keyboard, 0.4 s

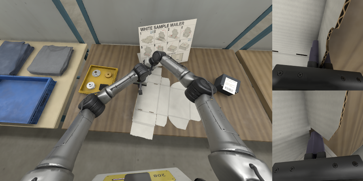R 64 615 468, -54 84 4, -84 -54 7, 0. L 31 609 315, 1 100 0, -98 1 22, 3. Base. Head -4 66. Camera 645, 0 91 41, 100 0 0

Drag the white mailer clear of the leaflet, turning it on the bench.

R> a1 L> s4 x2
